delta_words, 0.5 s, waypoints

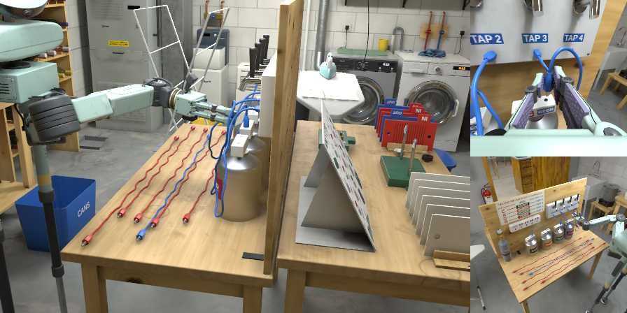R -9 346 1214, 90 13 -42, -42 -1 -91, 17. Base. Camera 1458, 1 36 93, 100 -3 0

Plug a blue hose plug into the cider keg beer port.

R right 21 down 20 near 3 tipnear 1 tipright 1 close 17 B500500500
